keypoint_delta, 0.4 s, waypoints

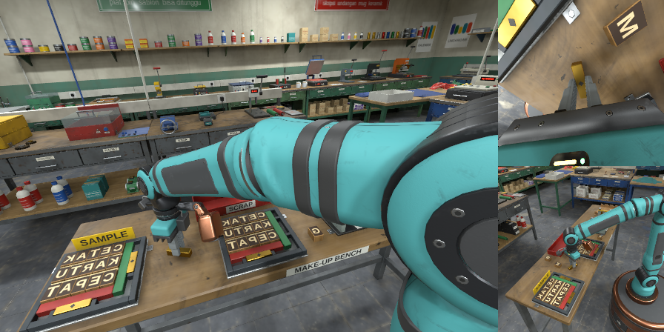R -225 472 474, 0 100 0, 17 0 99, 17. Camera 498, -2 43 90, 100 5 0

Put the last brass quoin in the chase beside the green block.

R524447506504500508496500494
